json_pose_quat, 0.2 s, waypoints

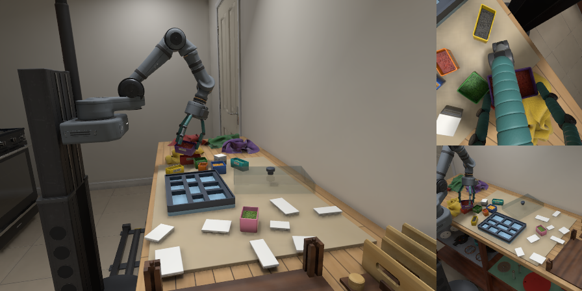R 410 90 124, -40 -13 -91, -91 -4 41, 107. Base. Camera 358 -1137 396, 17 96 -23, 98 -18 -3
{"arm": {"position": [0.410, 0.090, 0.124], "rotation": [0.188, 0.715, -0.665, -0.102], "gripper": 0.107}, "base": [0.000, 0.000, 0.000]}

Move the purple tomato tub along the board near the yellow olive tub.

{"arm": {"position": [0.385, 0.089, 0.122], "rotation": [0.221, 0.660, -0.712, -0.094], "gripper": 0.097}}
